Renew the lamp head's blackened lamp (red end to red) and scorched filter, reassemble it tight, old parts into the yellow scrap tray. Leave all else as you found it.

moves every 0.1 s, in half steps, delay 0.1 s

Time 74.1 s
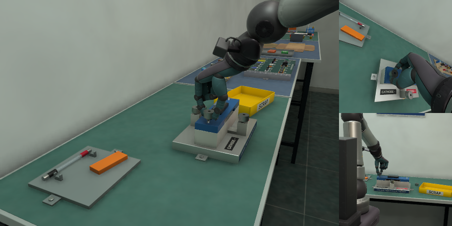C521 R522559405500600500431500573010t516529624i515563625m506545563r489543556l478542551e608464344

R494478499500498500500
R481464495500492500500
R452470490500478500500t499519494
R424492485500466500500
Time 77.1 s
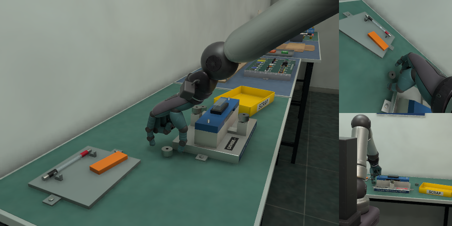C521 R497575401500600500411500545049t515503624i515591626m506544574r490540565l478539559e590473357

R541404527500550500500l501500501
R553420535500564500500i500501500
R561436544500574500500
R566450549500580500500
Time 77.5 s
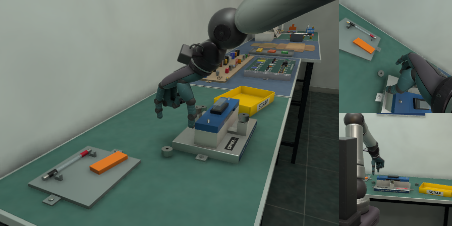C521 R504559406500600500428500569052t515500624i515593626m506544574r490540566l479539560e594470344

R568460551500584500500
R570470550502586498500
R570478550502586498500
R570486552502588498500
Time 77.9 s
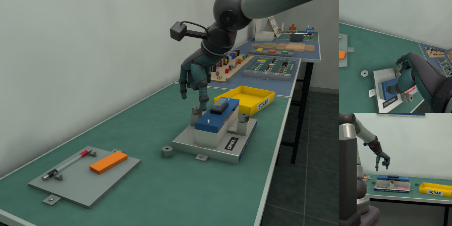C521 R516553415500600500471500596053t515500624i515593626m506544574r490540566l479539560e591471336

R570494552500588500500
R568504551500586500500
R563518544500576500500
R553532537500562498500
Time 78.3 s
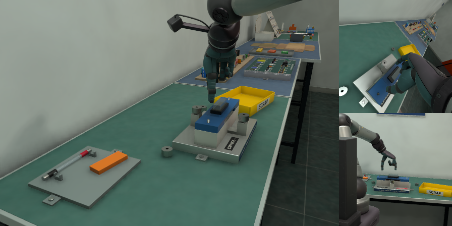C521 R528552423499600500523500597053t515500624i515593626m506544574r490540566l479539560e582477334

R533538523500538498500
R516536511
R507522503
R504510499
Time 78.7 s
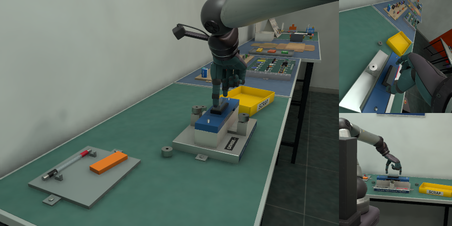C521 R533558427500600500544500590053t515500624i515593626m506544574r490540566l479539560e577481335

hold
hold
hold
R502504500t500506500i500496500
R504508499
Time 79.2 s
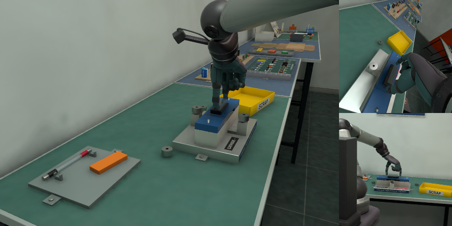C521 R533559427500600500544500590052t515501624i515593626m506544574r490540566l479539560e577481335

Rt500506500i500496500
Rt500506500i500496500
R502500502t500505500i500496500
Rt500505500i500496500
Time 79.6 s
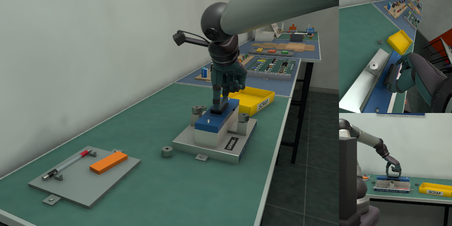C521 R533560427500600500544500590042t515508624i515587626m506544574r490540566l479539560e577481335

Rt500501500i499500500
Rt501510500i501491500m500500499r500500499l500500499
Rt501519499i501482499m500500497r500500497l500500497
Rt502526497i502475497
Rm500500497r500500497l501500497
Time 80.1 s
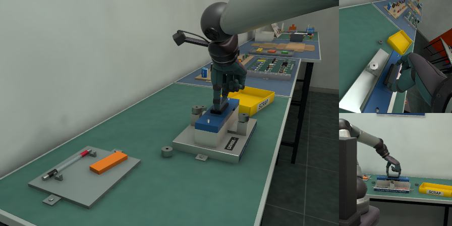C521 R533560427500600500543500590038t515510624i515583626m506544572r490540564l479539557e577481335

Rt502527496i502476496m500500497r500500497l501501497
Rm500500497
Rm500500497r500500497l500500498
Rm500500497r500500497l500500498
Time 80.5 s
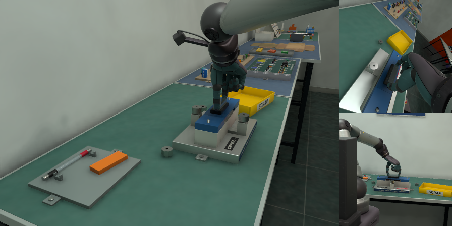C521 R533560427500600500543500590038t515510624i515582625m506544568r490540561l479540554e577481335

R504498501
R504482499m500500497r500501497l500501498
R502464500
R502440500m500500497
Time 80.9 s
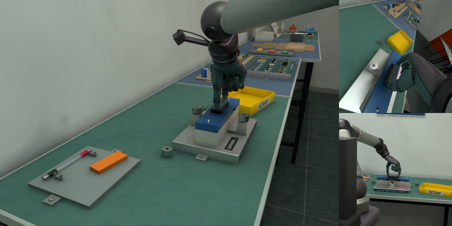C521 R533558427500600500544500590038t515510624i515583626m506544565r490541557l479540552e577481335

R498428502
R482426515m500501498r499501499l500501499
R461438531
R433470555
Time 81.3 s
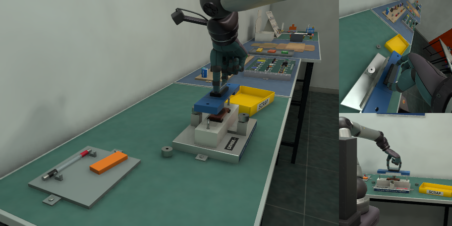C521 R530546429500600500544500590038t515510624i515583625m506545563r490541556l478541551e578480337

R413506569r500502499
R408546574
R415572568
R431596555
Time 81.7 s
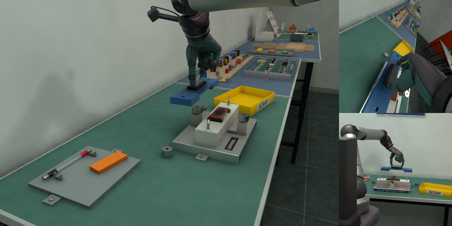C521 R515551441501600499544500590038t515510624i515583625m506545563r490543556l478542551e565493350

R447610542
R466610526
R482596515
R495566507
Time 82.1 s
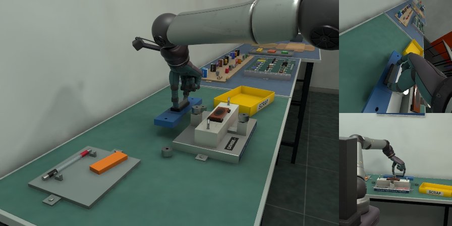C521 R507568447501600499544500590038t515510624i515583625m506545563r490543556l478542551e559503357

R502540502
R502518500
hold
hold
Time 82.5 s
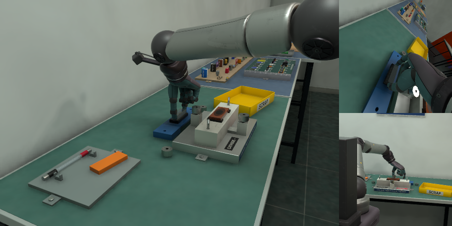C521 R506576447500600500544500590038t515510624i515583625m506545563r490543556l478542551e557507357

hold
hold
R504494499t500514499i501488499
R504488499t501500500i500499500
R502476500t500498500i500502500
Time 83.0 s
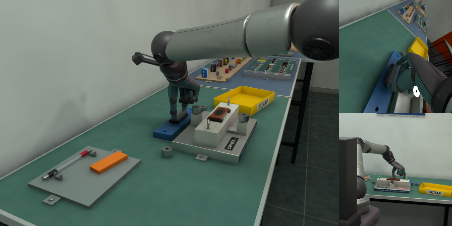C521 R507575447500600500544500590039t515510625i515583625m506545563r490543556l478542551e557507357

R502468502t500496500i500504500
R502474502t500491500i500509500m500499503r500499502l500499501
Rm500499507r500496503l501497503
Rt500495500m500498508r500499505l501498505
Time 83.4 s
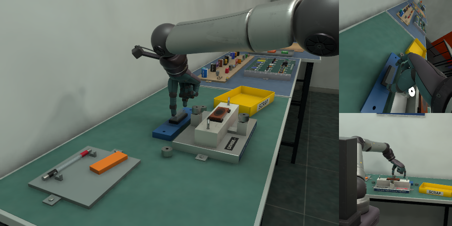C521 R506571447500600500544500590048t515504625i515590626m506544564r490542557l478541551e558505358

Rm500499507r500499504
Rm500500505r500502505
R504494499t500505500i500495500m500501504r500499506l500500505
R504476499500498500500t500511500i500489500l500500504e501498494
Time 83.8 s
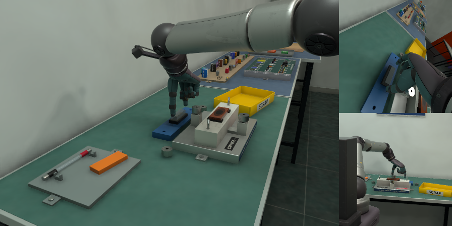C521 R506571447500600500544500590051t515501625i515592626m506543573r490541563l479539557e558505358

R508454497500492500500t500511500i500489500
R518436489500470500500t500510500i500489500
R535432478500448500500t500509500i500495500
R549442465500426502500t500502500i500495500
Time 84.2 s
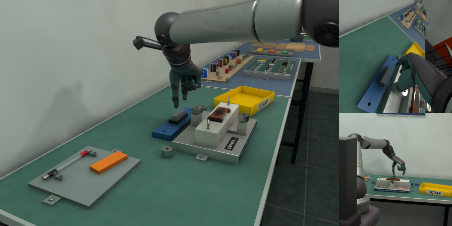C521 R509562446500600500530500596032t515514625i515579626m506544574r490540566l478539560e562497353

R556460459500414500500t500502500i500496500
R557478457500408500500t500502500
R558488459500408500500t501506499i501494499m500500499r500500499l501500499
R558496459500408500500t500503500i500499500m500499500r500500499l501500500
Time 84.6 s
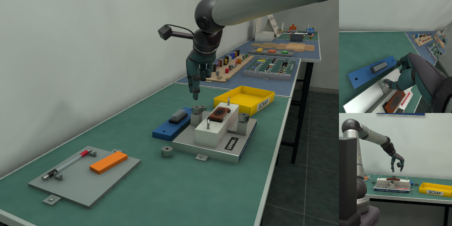C521 R517557439500600500483501599028t515517625i515576626m506544574r490540566l478539560e577481348

R558502459500406500500t500501500r500501500
R555506457500408502500r500500501
R556512459500410502500
R549520465500420502500m500501500
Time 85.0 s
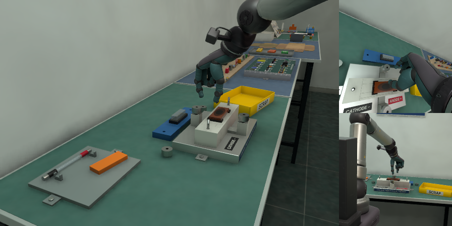C521 R528558431500600500429500570025t515519625i515575626m506543574r490540566l479539560e604467357

R541530470500432500500
R527534481500454500500
R515534491
R506524497
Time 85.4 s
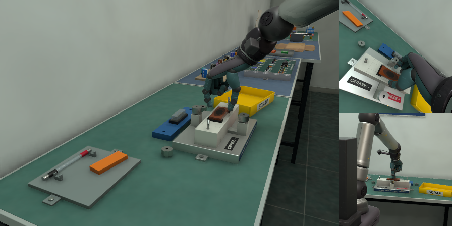C521 R533563427500600501411500545025t515519625i515575626m506544574r490540567l479539560e612466363

hold
hold
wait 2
R502504500t500505500i500494500
R502508500
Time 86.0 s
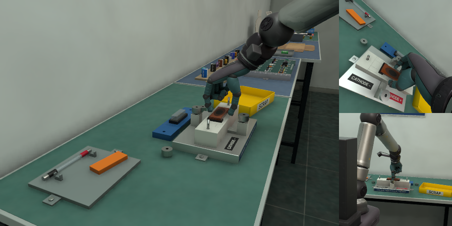C521 R533565427500600500410500544025t515519625i515575626m506544574r490540567l479539560e612466365

R502508500t500505500i500494500
Rt500505500i500494500
Rt500504500i500499500
Rt500505500
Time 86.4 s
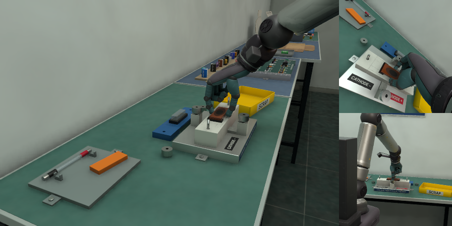C521 R533566427500600500410500544017t515524625i515570626m506544574r490540567l479539560e612467366

Rt500503499i501494499r500500499
Rt500506498i501489497m500500498r500500498l500500498
Rt501510497i502485496m500500497r500500497
Rm500500497r500500497l500500497
R504500499t501511497m500500497r500500497
R504496499m500500497r500500497l501501498
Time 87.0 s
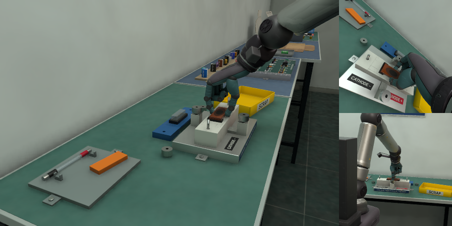C521 R533566427500600500410500544014t516526624i515568625m506544571r490540563l479539557e612467366

R504478501i501487497m500500497r500500497l501501498
R508456509t500510498m500500497r500500497l501501498
R522438535
R538436566m500500497r500501497l500500498
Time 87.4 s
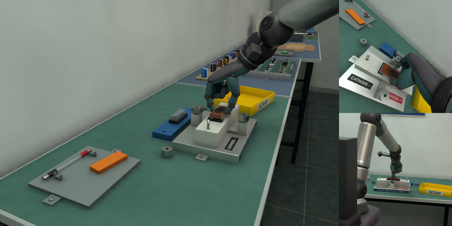C521 R534562428500600500410500544015t515526624i515567625m506544568r490540560l479540554e614466364

R556450594
R562466607t501512497i502489497m500500497l500500498
R567482612
R567494614m500501498r499501498l500501498
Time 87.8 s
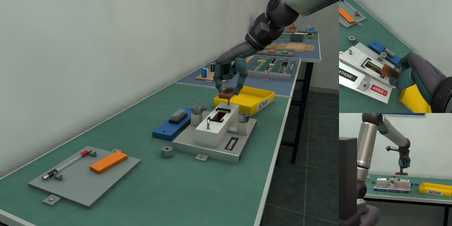C521 R541555441501600500410500544015t515525624i515567625m507544565r490541558l479540553e615466368

R568506616
R567514614
R565524612m500500499r500502499
R562536607
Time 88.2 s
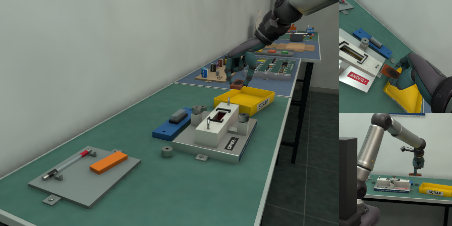C521 R554556464501600500410501544015t515525624i515567625m507545563r490542556l478541551e616472383

R556552596
R547564579
R532560551e499538553
R517546525e496526533
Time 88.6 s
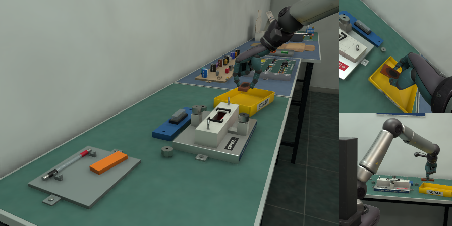C521 R564565480500600500410501544015t515525624i515567625m507545562r490543556l478541551e618481396

R507526507e497512515
Re499506506
hold
R500498498
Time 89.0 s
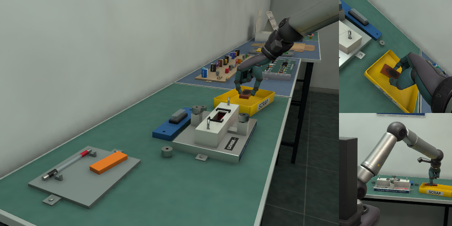C521 R565570483500600500410500544015t515525624i515567625m507545562r490543556l478541551e617482397

hold
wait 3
R499498496
hold
hold
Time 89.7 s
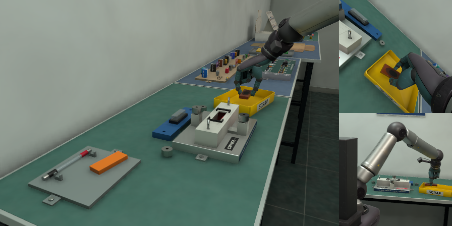C521 R565570483500600500410500544015t515525624i515567625m507545562r490543556l478541551e617482397

hold
hold
R502518498
R502536498
R502550498
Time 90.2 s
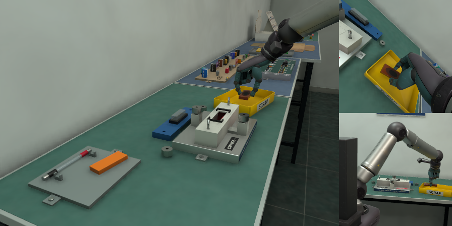C521 R565573482501600500410500544015t515525624i515567625m507545562r490543556l478541551e617483398

R500548498
R500538498
R502524498
R502510498
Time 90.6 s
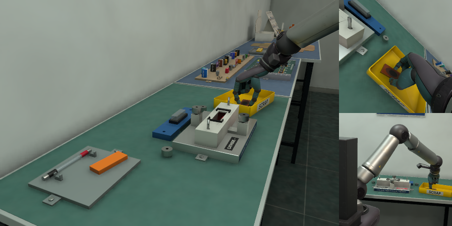C521 R565580482500600500410500544015t515525624i515567625m507545562r490543556l478541551e617485401

hold
hold
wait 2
R502494500t501506499i501494499
R502490500t500499500i500499500
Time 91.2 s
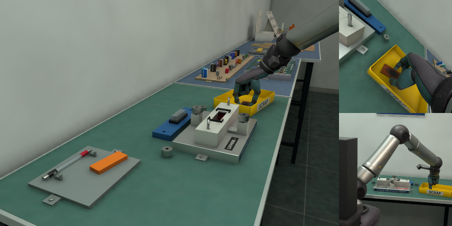C521 R565581482500600500410500544015t515525624i515567625m507545562r490543556l478541551e617485401

Rt500498500i500502500
Rt500496500i500504500
Rt500494500i500507500m500499503r500499502l500499501
Rt500495500m500499507r500496503l500498505
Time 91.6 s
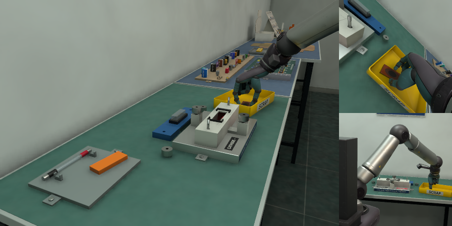C521 R565580482500600500410500544020t515522624i515570626m507545563r490543556l478541551e618485401

Rm500499509r500499505l500499504
R499494496t500499500m500499507r500499504l500499503
R497476492500504500500m500500505r500501505l501499504
R489454486500512500500r500499505l501499504
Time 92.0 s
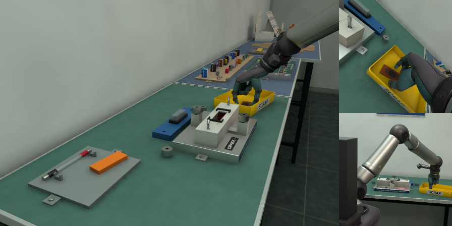C521 R565580482500600500410500544026t515518624i515575626m507543572r490541561l478540555e618485401

R474436470500530500500r500499504l501500504
R457428451500550500500r500500502
R442430437500564500500m500500501r500500501
R437436432500570500500
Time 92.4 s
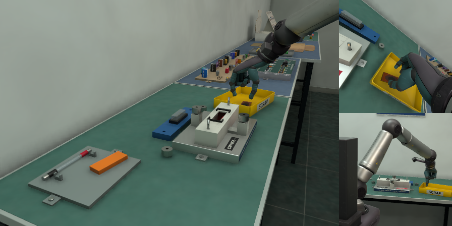C521 R558568475501600500424501565026t515518624i515575626m507543574r490540565l479539559e611476387

R439446434500570500500
R442452435500570500500
R442458435502570500500e402504384
R440460436502570500500e398518384
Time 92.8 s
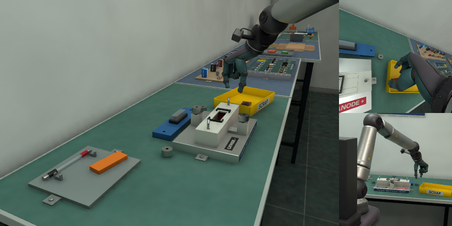C521 R547559464500600499458501591026t515518624i515575626m507543574r490540566l479539560e596473367

R437464432502572500500e397534389
R435466431500576500500e398550398
R432474427500580498500
R432480425500582498500
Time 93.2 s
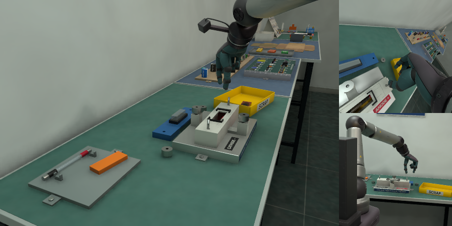C521 R536553452499600499502501600026t515518624i515575626m507543574r490540566l479539560e578480348

R430492425502582498500
R432508425500580498500
R437532430500574498500
R447560441498564498500
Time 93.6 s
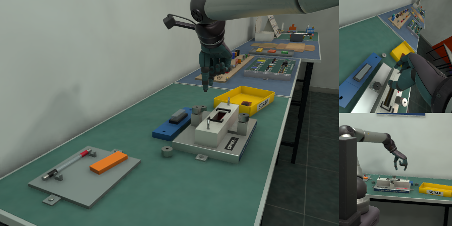C521 R523553439499600501548500588026t515518624i515575626m507543574r490540566l479539560e564494341

R464572458498546498500
R482566477498528498500
R494544491
R500522498
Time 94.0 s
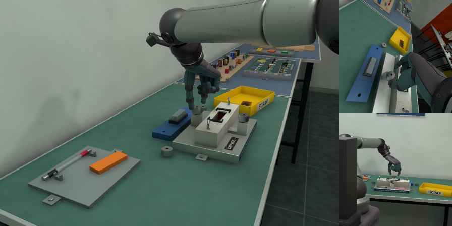C521 R518564434500600500565499576026t515518624i515575626m507543574r490540566l479539560e557503342

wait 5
R504498501
hold
hold
R504504501t500505500i500494500
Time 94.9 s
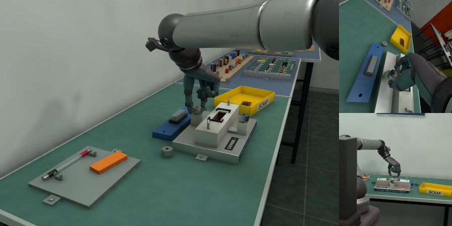C521 R518566434501600500565500576026t515518624i515575626m507543574r490540566l479539560e557504342

R504510501
Rt500505500i500494500
Rt500504500i500494500
Rt500504500i500494500
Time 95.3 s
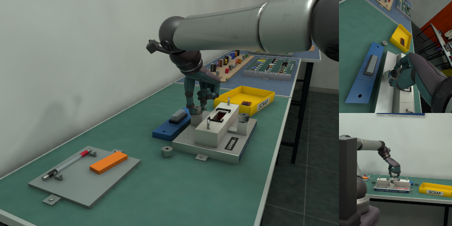C521 R518567434501600500566500576018t515523624i515569626m507543574r490540566l479539560e557504342

Rt500504500i500494500
Rt499504500i500494500
Rt499505500i500494500
Rt500503499i500495498
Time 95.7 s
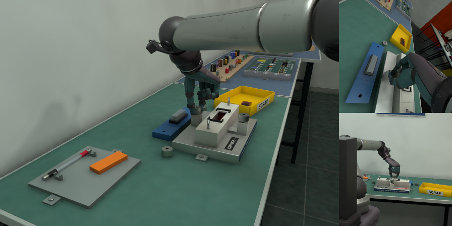C521 R518567434501600500565500576012t515526625i515563626m507543574r490540566l479539560e557504342

Rt501508498i502490497m500500498r500500498l500500498
R502500500t501514496i502486495m500500497r500500497
Rt501515496i502486495l501500497
Rt501515496i502485495m500500497r500500497
R502498500500494502500t501518495i503482494m500500497r500500497l501501498
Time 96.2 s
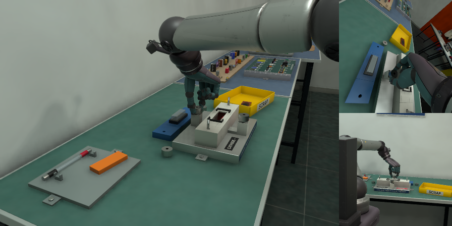C521 R518567434501600500566500576010t515528624i515562625m507544571r490540563l479539557e557504342

R502498500500460502500t502522493i504478491m500500497l500500498
R502498500500420502500t502523493i504477491m500500497r500500497l500500498
R502498500500392500500m500500497l500500498
R502498500500388500500m500500497r500501497l500501498
